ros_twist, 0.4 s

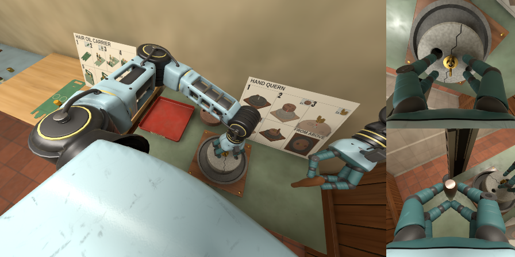R 374 -203 252, -73 19 -66, 25 97 0, 20, tips 19 -18 130, 19 18 130, -19 6 127, -19 -6 127. L 343 47 132, 0 0 -100, 69 -73 0, 46, tips 19 29 131, 19 -33 131, -19 -32 131, -19 34 132. Base. Head 37 60. Camera 108 40 646, 40 31 -86, 60 -80 0

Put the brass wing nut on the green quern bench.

right_twist: {linear: {x: 0.000, y: 0.000, z: 0.000}, angular: {x: 0.00, y: 0.00, z: 0.00}}
right_gripper: {position: 0.005}
right_thumb: {thumb_x: 0.000, thumb_y: 0.000, thumb_z: 0.000}
right_index: {index_x: 0.000, index_y: 0.000, index_z: 0.000}
right_middle: {middle_x: 0.000, middle_y: 0.000, middle_z: 0.000}
right_ring: {ring_x: 0.000, ring_y: 0.000, ring_z: 0.000}
left_twist: {linear: {x: 0.001, y: 0.000, z: -0.002}, angular: {x: 0.00, y: 0.00, z: 0.00}}
left_gripper: {position: 0.032}
left_thumb: {thumb_x: 0.000, thumb_y: -0.015, thumb_z: 0.000}
left_index: {index_x: 0.000, index_y: 0.012, index_z: 0.000}
left_middle: {middle_x: 0.000, middle_y: 0.012, middle_z: 0.000}
left_ring: {ring_x: 0.000, ring_y: -0.013, ring_z: 0.000}
cmd_vel: {linear: {x: 0.000, y: 0.000}, angular: {z: 0.000}}
head: {pan: 0.00, tilt: 0.00}
